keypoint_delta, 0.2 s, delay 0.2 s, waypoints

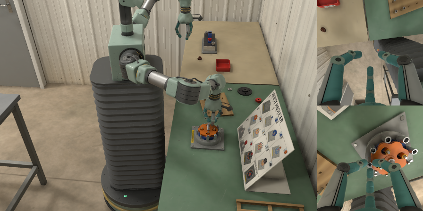R 245 1027 1261, -1 100 -2, -91 -1 -40, 16, tips 0 -16 147, 13 7 147, -15 8 146. L 137 769 1787, 0 100 0, 25 0 -97, 45, tips 0 31 147, 27 -15 147, -27 -15 147. Base. Camera 1965, -2 59 81, 100 4 0

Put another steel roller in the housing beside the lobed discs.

R499463535506501502493501497t500496500i503502500m497501500 L500500501500500504500500495t500500500i500500500m500501500 B500501500
